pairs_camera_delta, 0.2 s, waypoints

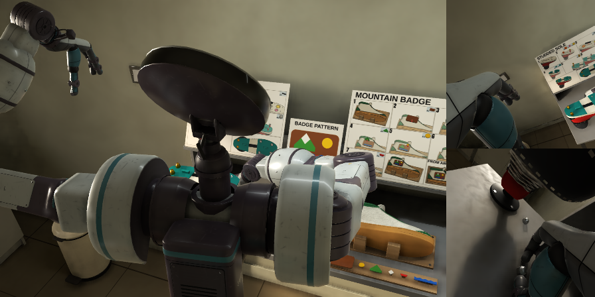R 61 219 1848, 20 69 69, -88 -18 43, 14, tips 24 34 134, 26 82 135, 9 54 93. L -421 -212 1353, 10 82 56, -24 56 -79, 119, tips 21 14 152, 30 -130 154, 6 -130 154. Base. Camera 1216, -10 -82 -56

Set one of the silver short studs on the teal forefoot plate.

R: rotation rx=+0.0 ry=+0.0 rz=-0.1 grip=-3 thumb thumb_x=+0 thumb_y=+4 thumb_z=-1 index index_x=+0 index_y=-3 index_z=+0 middle middle_x=+0 middle_y=+0 middle_z=+0 | L: position x=+0 y=+1 z=+0 rotation rx=+0.0 ry=-0.1 rz=+0.0 | base forward=+0 left=+0 turn_left=+0.0
